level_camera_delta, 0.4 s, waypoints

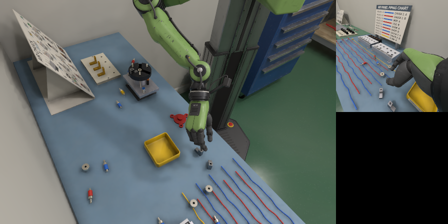R 159 606 393, 37 87 -31, -50 -10 -86, 15, tips 15 25 124, 15 68 126, 7 43 74, -10 40 66. Base. Camera 758, 4 76 65, 100 -6 0

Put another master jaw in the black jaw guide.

R490523526511528510501t500500500i500500500m500500500r500500500 B500500500
